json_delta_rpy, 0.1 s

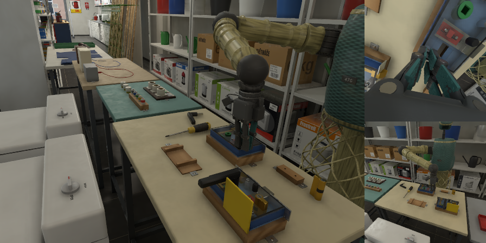R 747 70 79, 0 2 -100, -97 -24 0, 7. Camera 1216 625 452, -38 -83 -40, -91 41 2

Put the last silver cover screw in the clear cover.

{"arm": {"position": {"x": 0.4, "y": 0.0, "z": 0.0}, "rotation": {"roll": 0.0, "pitch": 0.0, "yaw": -3.0}, "grip": 0.20}}
